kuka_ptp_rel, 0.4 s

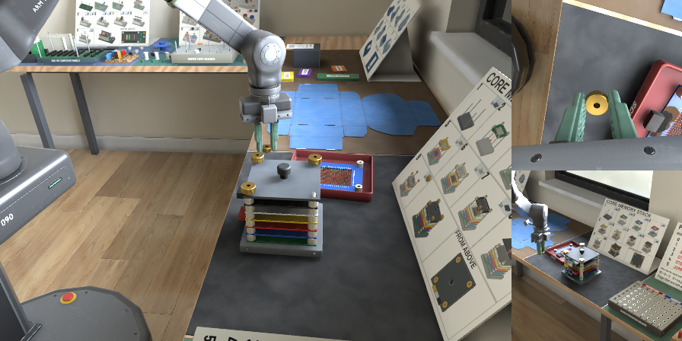R joints -39 59 71 0 50 101, 558 322 802, 0 0 -100, 89 46 0, 23. Torso joints 453. Base. Camera 789 -516 1241, -26 83 -50, 96 27 -4

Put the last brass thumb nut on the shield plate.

PTP_REL {A1 2.89, A2 -6.82, A3 -0.60, A4 -0.13, A5 7.36, A6 -49.56}
GRIP(0.3)
